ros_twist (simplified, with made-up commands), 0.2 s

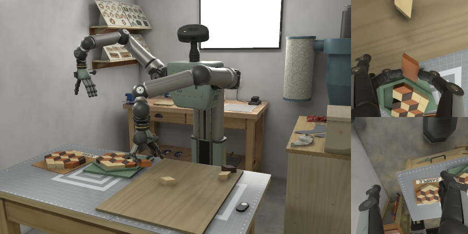R 446 -534 1273, 0 0 -100, 0 100 0, 126, tips 0 -75 145, 23 74 147, 0 74 147, -23 74 147. L 664 101 1047, 0 1 -100, 98 -22 0, 29, tips 0 26 129, 23 -86 141, 0 -21 131, -23 -85 142. Base. Camera 1684 994 1570, -80 -56 -23, -57 82 -2

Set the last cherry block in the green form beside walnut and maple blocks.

right_twist: {linear: {x: 0.000, y: 0.000, z: 0.000}, angular: {x: 0.00, y: 0.00, z: 0.00}}
right_gripper: {position: 0.126}
right_thumb: {thumb_x: 0.000, thumb_y: 0.000, thumb_z: 0.000}
right_index: {index_x: 0.000, index_y: 0.000, index_z: 0.000}
right_middle: {middle_x: 0.000, middle_y: 0.000, middle_z: 0.000}
right_ring: {ring_x: 0.000, ring_y: 0.000, ring_z: 0.000}
left_twist: {linear: {x: -0.074, y: -0.120, z: 0.013}, angular: {x: 0.01, y: 0.00, z: 0.68}}
left_gripper: {position: 0.015}
left_thumb: {thumb_x: 0.000, thumb_y: 0.000, thumb_z: 0.000}
left_index: {index_x: 0.000, index_y: 0.000, index_z: 0.000}
left_middle: {middle_x: 0.000, middle_y: 0.000, middle_z: 0.000}
left_ring: {ring_x: 0.000, ring_y: 0.000, ring_z: 0.000}
cmd_vel: {linear: {x: 0.000, y: 0.000}, angular: {z: 0.00}}
